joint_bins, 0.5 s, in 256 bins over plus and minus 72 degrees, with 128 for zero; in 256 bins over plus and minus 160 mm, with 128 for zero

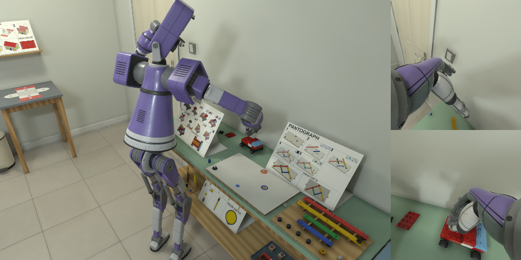R joints 47 66 -70 92 -155 23 -87, 480 -329 89, 18 39 -90, 92 -40 1, 26, tips 15 24 124, 23 65 125, 6 65 125, -10 43 56. L joints 79 47 -20 110 57 -95 89, 530 226 581, 41 -64 -65, -81 -58 6, 96, tips 15 12 123, 21 -106 124, 4 -106 125, -13 -107 122. Torso joints 519. Base. Camera -1012 -927 981, 72 50 -48, 56 -83 -1

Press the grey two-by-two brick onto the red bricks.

129 125 127 129 127 135 126 29 127 123 130 129 131 129 128 131 129 128 128 128 128 128 128 128 128 128 128 255 128 128 128 128 128 128 128 128 128 128 128 128 128 128 128 128
